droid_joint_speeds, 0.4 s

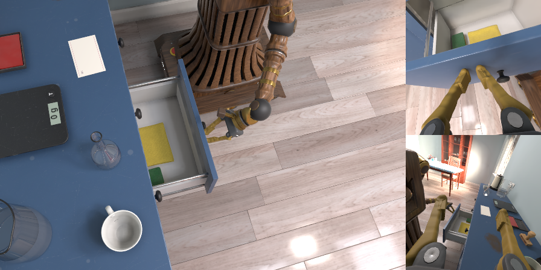R joints 144 14 2 100 -111 88 -135, 448 -89 1027, -14 99 -7, 99 14 -1, 100. L joints -23 -9 -123 102 62 61 -74, 230 466 496, 76 0 -65, 0 -100 0, 14. Torso joints 235. Camera 465 864 1703, -17 -31 -93, -96 27 8

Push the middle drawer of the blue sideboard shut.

[0.00, 0.00, 0.00, 0.00, 0.00, 0.00, 0.00, 0.00, 0.41, 0.10, -0.15, -0.25, -0.27, -0.13, 0.11, 0.86, 0.000]
